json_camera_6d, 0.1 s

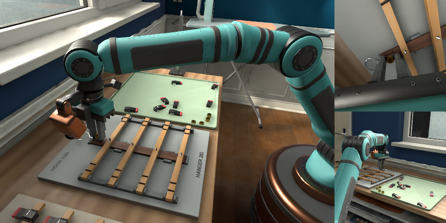R -205 66 646, -4 84 55, 89 28 -35, 22. Base. Camera 467, 4 -84 -55
{"arm": {"position": [-0.205, 0.066, 0.646], "rotation": [0.448, -0.475, 0.758, 0.893, 0.277, -0.355], "gripper": 0.022}, "base": [0.000, 0.000, 0.000]}

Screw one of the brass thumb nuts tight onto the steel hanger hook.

{"arm": {"position": [-0.205, 0.065, 0.646], "rotation": [-0.120, -0.550, 0.826, 0.992, -0.031, 0.123], "gripper": 0.022}, "base": [0.000, 0.000, 0.000]}
